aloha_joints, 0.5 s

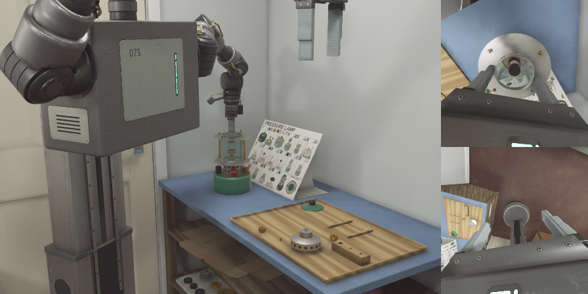R joints 140 -1 -129 69 -77 60 149, 555 -103 606, 0 0 -100, 0 -100 0, 110. L joints 70 126 -123 64 -49 30 63, -144 803 238, -1 -1 -100, -46 89 0, 83. Torso joints 892. Base. Camera 832 -853 639, -51 83 -23, 85 52 -2
[1.219, 2.204, -2.139, 1.120, -0.852, 0.526, 1.104, 0.75, 2.441, -0.016, -2.252, 1.205, -1.341, 1.042, 2.597, 1.00, 0.892, 0.000, 0.000, 0.000]

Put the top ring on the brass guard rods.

[1.182, 2.217, -2.099, 1.136, -0.866, 0.535, 1.108, 0.89, 2.441, -0.015, -2.253, 1.205, -1.341, 1.043, 2.597, 1.00, 0.892, 0.000, 0.000, 0.000]
